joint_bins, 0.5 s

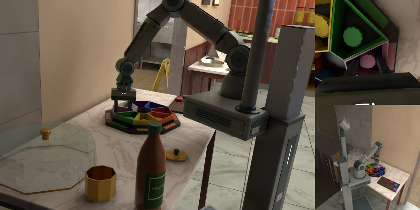R joints -13 56 27 104 -46 32 -74, 474 282 28, 0 0 -100, 57 82 0, 50. Torso joints 601. Base. Camera -608 1177 541, 66 -69 -31, -70 -71 8

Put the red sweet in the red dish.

140 110 143 133 141 143 118 115 128 128 128 128
